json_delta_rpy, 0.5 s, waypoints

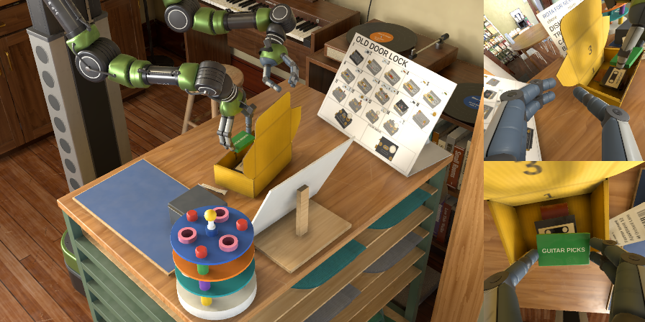R 605 20 123, 14 0 -99, 5 -100 1, 75, tips 0 -47 145, 12 45 147, -12 44 146. L 612 234 206, 76 -50 -42, -65 -62 -43, 26, tips 0 22 145, 12 -21 147, -12 -21 147. Base. Camera 1597 -1097 1160, -53 60 -60, 77 64 -4

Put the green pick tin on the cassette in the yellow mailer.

{"right": {"position": {"x": -1.4, "y": 19.2, "z": -0.1}, "rotation": {"roll": 0.4, "pitch": 0.0, "yaw": 3.5}, "grip": 0.48, "thumb": {"thumb_x": 0.0, "thumb_y": 11.6, "thumb_z": -0.6}, "index": {"index_x": 0.0, "index_y": -9.9, "index_z": -1.0}, "middle": {"middle_x": 0.0, "middle_y": -9.3, "middle_z": -0.3}}, "left": {"position": {"x": -0.3, "y": -0.1, "z": 0.2}, "thumb": {"thumb_x": 0.0, "thumb_y": -0.2, "thumb_z": 0.1}, "index": {"index_x": 0.0, "index_y": 0.2, "index_z": -0.4}, "middle": {"middle_x": 0.0, "middle_y": 0.8, "middle_z": -0.3}}, "base": {"forward": 0.0, "left": -0.1, "turn_left": 0.0}}
